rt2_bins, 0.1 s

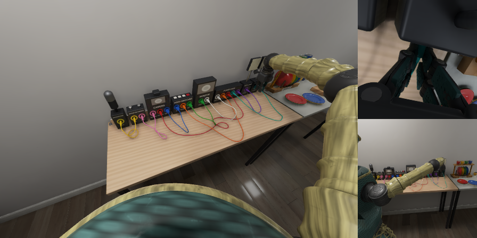R 1008 -567 908, 17 -20 -97, 44 -86 25, 10. Base. Head 5 46. Camera 130 5 1414, 70 6 -72, 8 -100 0

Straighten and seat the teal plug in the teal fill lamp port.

0 127 127 128 128 128 128 254 128 128 128 128 128
